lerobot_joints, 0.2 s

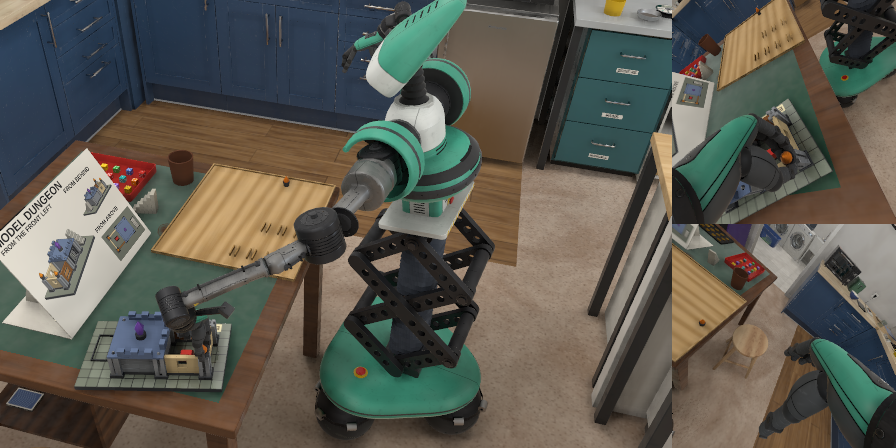R joints 16 55 43 139 82 -114 18, 335 -342 315, 1 0 -100, 98 20 1, 96, tips 15 -12 123, 21 106 124, 4 106 125, -13 107 122, -28 104 102. L joints 83 93 -93 46 126 -91 -113, 264 699 95, -14 14 -98, -42 89 18, 12, tips 17 -31 125, 23 -60 125, 6 -55 124, -10 -43 56, -22 -41 51. Torso joints 218. Base. Camera -383 1482 1255, 31 -72 -62, -90 -42 4
{"right_j1.pos": 15.5, "right_j2.pos": 55.2, "right_j3.pos": 43.3, "right_j4.pos": 139.3, "right_j5.pos": 81.8, "right_j6.pos": -113.6, "right_j7.pos": 18.2, "right_grip.pos": 100, "right_thumb_x.pos": 15.0, "right_thumb_y.pos": -12.1, "right_thumb_z.pos": 123.0, "right_index_x.pos": 21.1, "right_index_y.pos": 105.7, "right_index_z.pos": 124.2, "right_middle_x.pos": 4.0, "right_middle_y.pos": 106.3, "right_middle_z.pos": 125.3, "right_ring_x.pos": -12.5, "right_ring_y.pos": 106.7, "right_ring_z.pos": 121.6, "right_little_x.pos": -28.1, "right_little_y.pos": 104.4, "right_little_z.pos": 102.2, "left_j1.pos": 83.2, "left_j2.pos": 92.9, "left_j3.pos": -92.7, "left_j4.pos": 46.3, "left_j5.pos": 126.4, "left_j6.pos": -91.4, "left_j7.pos": -113.4, "left_grip.pos": 13, "left_thumb_x.pos": 16.6, "left_thumb_y.pos": -30.6, "left_thumb_z.pos": 124.6, "left_index_x.pos": 23.2, "left_index_y.pos": -59.7, "left_index_z.pos": 125.4, "left_middle_x.pos": 6.2, "left_middle_y.pos": -55.4, "left_middle_z.pos": 124.4, "left_ring_x.pos": -10.3, "left_ring_y.pos": -43.2, "left_ring_z.pos": 56.1, "left_little_x.pos": -21.9, "left_little_y.pos": -41.4, "left_little_z.pos": 51.1, "t1.pos": 217.9, "forward.pos": 0.0, "left.pos": 0.0, "turn_left.pos": 0.0}

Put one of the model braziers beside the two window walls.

{"right_j1.pos": 15.7, "right_j2.pos": 55.4, "right_j3.pos": 43.2, "right_j4.pos": 139.3, "right_j5.pos": 81.9, "right_j6.pos": -113.5, "right_j7.pos": 18.4, "right_grip.pos": 100, "right_thumb_x.pos": 14.9, "right_thumb_y.pos": -12.0, "right_thumb_z.pos": 123.1, "right_index_x.pos": 21.1, "right_index_y.pos": 105.6, "right_index_z.pos": 124.3, "right_middle_x.pos": 3.9, "right_middle_y.pos": 106.3, "right_middle_z.pos": 125.3, "right_ring_x.pos": -12.6, "right_ring_y.pos": 106.7, "right_ring_z.pos": 121.6, "right_little_x.pos": -28.2, "right_little_y.pos": 104.3, "right_little_z.pos": 102.2, "left_j1.pos": 82.9, "left_j2.pos": 92.5, "left_j3.pos": -93.1, "left_j4.pos": 45.7, "left_j5.pos": 126.7, "left_j6.pos": -91.2, "left_j7.pos": -113.7, "left_grip.pos": 14, "left_thumb_x.pos": 16.7, "left_thumb_y.pos": -30.3, "left_thumb_z.pos": 124.5, "left_index_x.pos": 23.2, "left_index_y.pos": -61.2, "left_index_z.pos": 125.4, "left_middle_x.pos": 6.2, "left_middle_y.pos": -57.3, "left_middle_z.pos": 124.4, "left_ring_x.pos": -10.5, "left_ring_y.pos": -43.5, "left_ring_z.pos": 55.9, "left_little_x.pos": -21.2, "left_little_y.pos": -40.6, "left_little_z.pos": 51.8, "t1.pos": 217.8, "forward.pos": 0.1, "left.pos": -0.1, "turn_left.pos": 0.0}
